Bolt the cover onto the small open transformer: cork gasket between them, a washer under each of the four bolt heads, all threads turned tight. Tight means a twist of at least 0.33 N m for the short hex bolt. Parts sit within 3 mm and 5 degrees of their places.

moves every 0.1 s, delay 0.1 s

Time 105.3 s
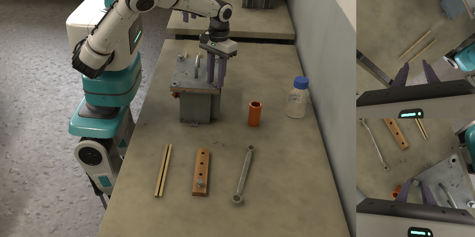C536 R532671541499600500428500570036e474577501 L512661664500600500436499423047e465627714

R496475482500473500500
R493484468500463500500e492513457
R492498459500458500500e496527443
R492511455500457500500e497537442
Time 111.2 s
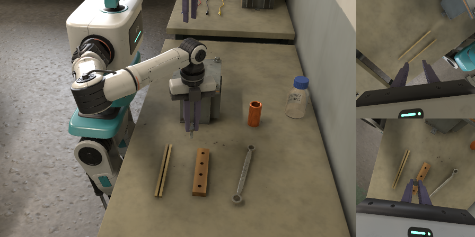C536 R508679490500600500594500533017e449620447 L512661664500600500436500423047e465627714

R492483535500458500500e514485508
R492483535501458501500e516483510
R492483536501458501500
R492484535500458500500
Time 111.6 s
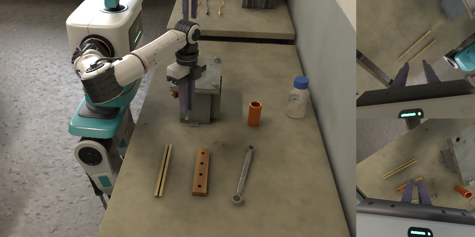C536 R505671506500600500555500583017e456614451 L512661664500600500436500423047e465626714

R492484535500457500500
R492483535500457501500e520485516
R492484535501458501500e520485518
R493485536501458500500e521487519
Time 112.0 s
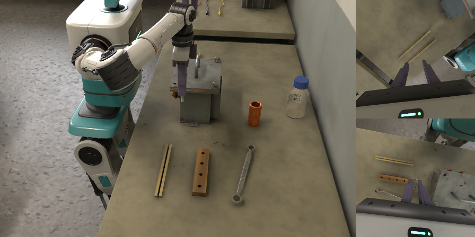C536 R501664521500600499493501600017e465607458 L512661664500600500436500423047e465627714

R492488537500458500500e523489521
R492492537500458500500e524491523
R492500534501461501500e523496521
R493506530501465501500
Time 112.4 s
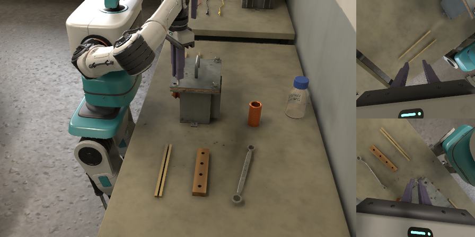C536 R497660539500600499430500572017e476603468 L512661664500600500436500423047e465626714

R495508521501474500500
R497508513500483499500
R499505506500491500500
hold
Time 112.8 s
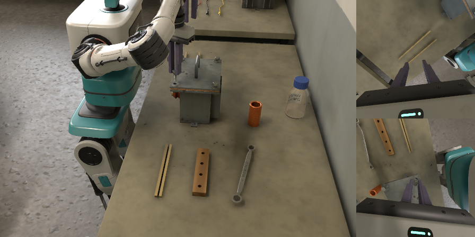C536 R496663546500600499413501549017e481605473 L512661664500600500436500423047e465627714

hold
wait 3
R500500500
hold
hold
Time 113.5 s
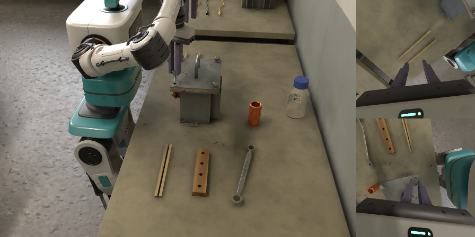C536 R496663546500600500413500549017e481605473 L512661664500600500436500423047e465627714

R500504500
R499507499
R500508499
R500506500
R500506500
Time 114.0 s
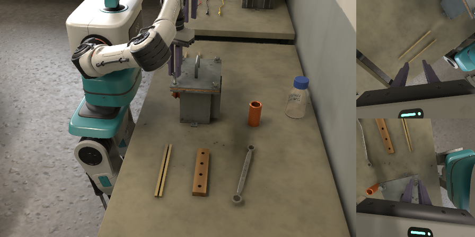C536 R496666545500600500413500549017e482606472 L512661664500600500436500423047e465627714

R500506500
hold
hold
hold
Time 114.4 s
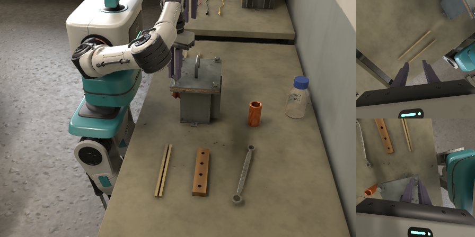C536 R496668545500600500413500549017e482607472 L512661664500600500436500423047e465627714

R500505500
R500509501
R500510500e499500499
R500509501e499501498
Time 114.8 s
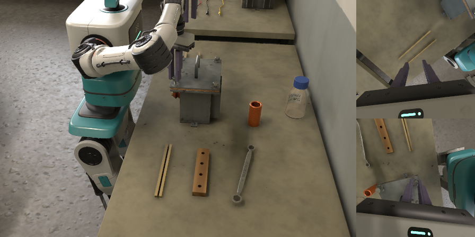C536 R496670545500600499413500549017e482608472 L512661664500600500436500423047e465627714

R500505501
R499501502502500500500
R499501502
hold
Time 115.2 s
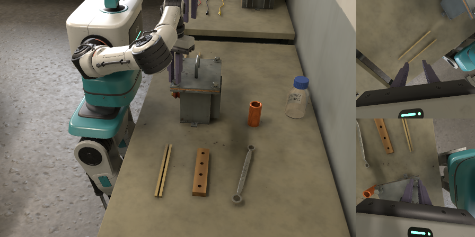C536 R496672545501600499413501549017e482608472 L512661664500600500436500423047e465627714

R499501502501504500500
R499501502501523500500
R499501502502544500500e493490499
R499501502502553500500
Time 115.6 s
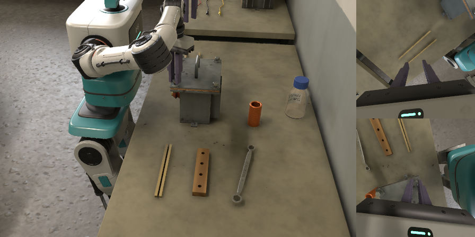C536 R496672545500600499426501568017e481606472 L512661664500600500436500423047e465627714

R499501502501555500500e492487500
R499501502501556500500
R499501502501556499500e491486501
R499501502501556499500
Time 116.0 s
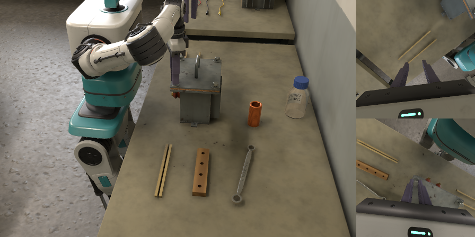C536 R496672545500600499510501599017e478600473 L512661664500600500436500423047e465627714

R499501501501555499500e489484503
R499501501501555500500
R499501501501556499500e489484505
R499501501501556499500
